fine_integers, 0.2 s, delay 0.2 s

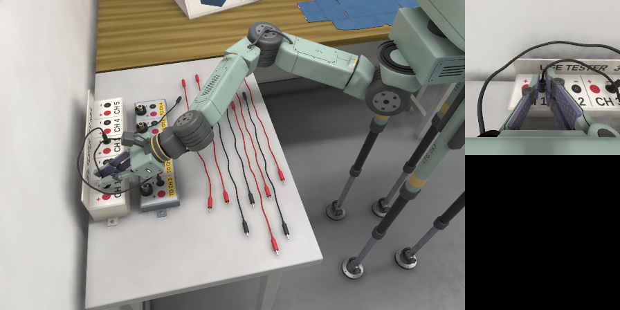R 969 168 87, 88 8 -46, 9 -100 0, 10. Base. Camera 728 667 772, -7 -61 -79, -99 12 0
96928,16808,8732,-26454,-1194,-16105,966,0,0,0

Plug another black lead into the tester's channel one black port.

96975,16851,8709,-26513,-1182,-15984,2466,-14,-2,0
